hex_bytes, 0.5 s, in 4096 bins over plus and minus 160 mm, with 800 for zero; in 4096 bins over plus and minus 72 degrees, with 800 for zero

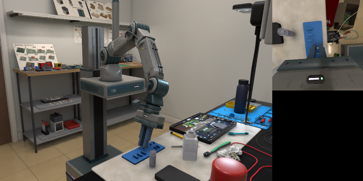R 36 378 729, -22 94 -26, -72 2 70, 13. Base. Camera 409, 1 23 97, 100 -2 0

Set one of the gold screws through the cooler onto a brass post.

7FC80080C800800800E98800800800
